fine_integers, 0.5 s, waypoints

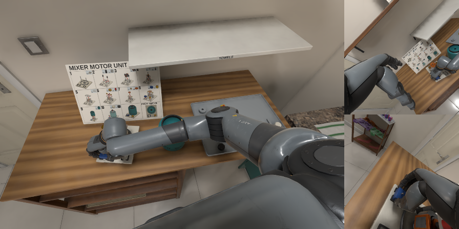R 465 167 944, 1 1 -100, 38 92 1, 29, tips 17 24 123, 26 69 124, 6 69 124, -14 43 56. L 387 325 1484, 0 1 -100, -94 34 0, 96, tips 17 13 122, 29 -106 123, 6 -107 125, -18 -107 121. Base. Head -20 54. Camera 116 -27 1591, 56 -20 -80, -34 -94 0
46547,16743,94364,6100,30729,121,2890,1656,2395,12321,2557,6933,12425,560,6937,12430,-1359,4309,5599,38744,32539,148442,-17933,25696,79,9600,1690,1271,12194,2906,-10603,12347,560,-10695,12458,-1799,-10700,12100,0,0,0,-3433,9347

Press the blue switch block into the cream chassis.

46845,17024,94084,6093,30699,188,1419,2373,7235,9846,2363,4315,11460,560,4481,11356,-1348,4313,5592,39081,32730,148315,-17949,25719,84,9600,1690,1271,12194,2906,-10603,12347,560,-10695,12458,-1799,-10700,12100,-1,0,-1,-3431,9346
